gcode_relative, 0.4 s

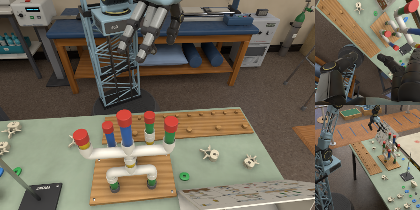R 718 -90 1184, 1 -1 -100, 37 -93 1, 56, tips 0 -40 176, 30 123 159, 0 39 178, -30 125 157. Base. Camera 1156 -356 1421, -63 37 -69, 49 87 2

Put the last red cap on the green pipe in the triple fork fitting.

G91 G1 X-1.7 Y0.4 Z0.7 A0.0 B0.0 C0.0 S56.0
